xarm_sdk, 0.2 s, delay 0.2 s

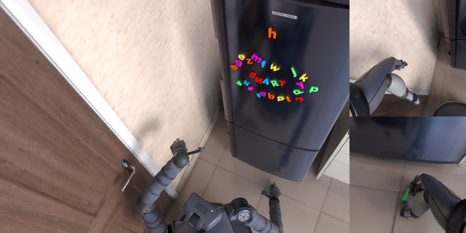R 263 -511 -1, 40 26 -88, 54 -84 0, 23, tips 16 20 107, 17 72 108, 6 43 71, -10 41 63, -21 40 57. L 370 -50 938, 0 0 -100, -100 0 0, 96, tips 15 12 123, 21 -106 124, 4 -106 125, -13 -107 122, -28 -104 102. Camera -251 -124 2397, 50 4 -87, -28 -94 -20
right.set_servo_cartesian([262.9, -510.9, -0.7, -179.8, -28.4, 32.4])
right.set_gripper_position(202)
right.move_thumb(16.3, 19.6, 107.2)
right.move_index(16.6, 71.6, 108.1)
right.move_middle(6.2, 43.3, 70.6)
right.move_ring(-9.7, 41.2, 63.0)
right.move_little(-21.0, 39.7, 57.2)
left.set_servo_cartesian([369.7, -50.4, 938.5, 180.0, -0.1, -89.9])
left.set_gripper_position(850)
left.move_thumb(15.1, 12.0, 123.1)
left.move_index(21.1, -105.6, 124.2)
left.move_middle(4.0, -106.2, 125.3)
left.move_ring(-12.5, -106.9, 121.5)
left.move_little(-28.1, -104.4, 102.2)

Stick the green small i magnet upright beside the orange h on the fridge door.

right.set_servo_cartesian([263.3, -510.7, -0.6, -179.9, -29.9, 32.4])
right.set_gripper_position(185)
right.move_thumb(15.7, 20.8, 105.9)
right.move_index(16.6, 69.6, 106.8)
right.move_middle(6.2, 43.3, 70.7)
right.move_ring(-9.8, 41.3, 62.0)
right.move_little(-20.6, 39.8, 57.4)
left.set_servo_cartesian([369.8, -50.3, 938.5, 180.0, -0.1, -89.9])
